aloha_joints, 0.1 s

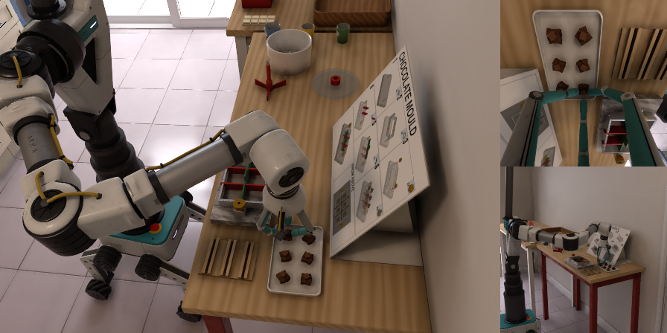R joints 86 52 -75 95 94 -91 -114, 633 -266 34, -3 21 -98, -92 38 11, 20, tips 0 -17 199, 14 8 199, -13 7 199. Torso joints 278. Base. Camera 765 -806 847, -24 64 -74, 96 26 -8
[1.492, 0.909, -1.303, 1.660, 1.645, -1.583, -1.994, 0.11, 0.000, -0.017, 0.199, 0.014, 0.008, 0.199, -0.013, 0.007, 0.199, 0.278, 0.000, 0.000, 0.000]

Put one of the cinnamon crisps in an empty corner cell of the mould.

[1.539, 0.920, -1.274, 1.748, 1.688, -1.635, -1.907, 0.10, 0.000, -0.016, 0.199, 0.013, 0.007, 0.198, -0.013, 0.007, 0.199, 0.278, 0.000, 0.000, 0.000]
